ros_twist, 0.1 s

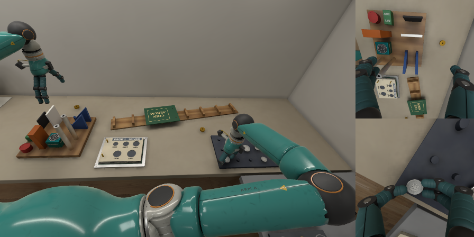R 358 -513 25, 1 -1 -100, 61 -80 1, 26, tips 0 -23 130, 12 20 131, -12 21 131. L 608 261 219, 0 0 -100, 100 0 0, 126, tips 0 83 140, 12 -82 142, -12 -82 142. Base. Camera -32 -229 651, 72 -9 -68, -6 -100 6

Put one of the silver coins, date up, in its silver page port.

right_twist: {linear: {x: 0.013, y: 0.115, z: 0.064}, angular: {x: 0.00, y: 0.00, z: 0.00}}
right_gripper: {position: 0.011}
right_thumb: {thumb_x: 0.000, thumb_y: 0.000, thumb_z: 0.000}
right_index: {index_x: 0.000, index_y: 0.000, index_z: 0.000}
right_middle: {middle_x: 0.000, middle_y: 0.000, middle_z: 0.000}
left_twist: {linear: {x: 0.000, y: 0.000, z: 0.000}, angular: {x: 0.00, y: 0.00, z: 0.00}}
left_gripper: {position: 0.126}
left_thumb: {thumb_x: 0.000, thumb_y: 0.000, thumb_z: 0.000}
left_index: {index_x: 0.000, index_y: 0.000, index_z: 0.000}
left_middle: {middle_x: 0.000, middle_y: 0.000, middle_z: 0.000}
cmd_vel: {linear: {x: 0.000, y: 0.000}, angular: {z: 0.00}}
